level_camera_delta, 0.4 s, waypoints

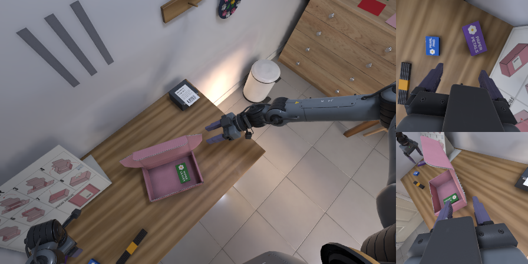R 48 726 270, -82 56 -14, -6 17 98, 50. L -492 825 -140, -19 94 -28, -82 0 57, 87. Base. Camera 927, 0 93 36, 100 0 0

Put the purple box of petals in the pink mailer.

R499501499 L418532448500439501500 B500500500
